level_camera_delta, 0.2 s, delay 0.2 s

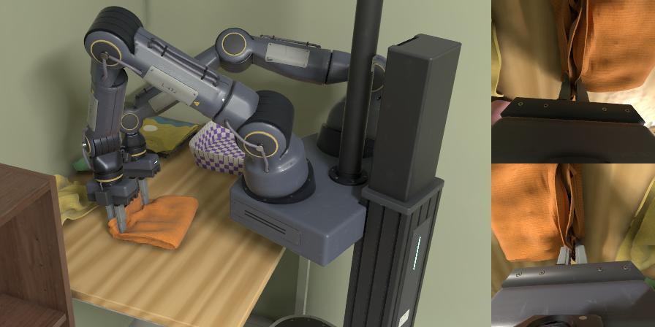R -243 847 1357, 12 99 -11, -95 15 28, 8. L -279 846 1231, 12 99 -10, 92 -15 -36, 8. Base. Camera 866, 1 48 88, 100 -3 0

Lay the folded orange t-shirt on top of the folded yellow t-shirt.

R508477499498503505496 L505477497499501504498 B500500500
